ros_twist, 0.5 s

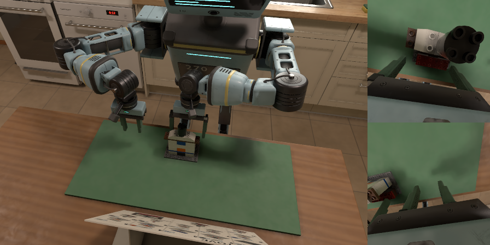R 443 -243 102, 0 0 -100, 1 -100 0, 47. L 408 -40 81, 23 0 -97, 1 -100 0, 110. Base. Camera 1080 52 843, -68 -11 -72, -17 99 1

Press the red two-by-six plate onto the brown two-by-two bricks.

right_twist: {linear: {x: 0.000, y: -0.001, z: 0.001}, angular: {x: 0.00, y: 0.00, z: 0.00}}
right_gripper: {position: 0.047}
left_twist: {linear: {x: -0.021, y: 0.247, z: 0.035}, angular: {x: 0.01, y: 0.34, z: 0.00}}
left_gripper: {position: 0.110}
cmd_vel: {linear: {x: 0.000, y: 0.000}, angular: {z: 0.000}}
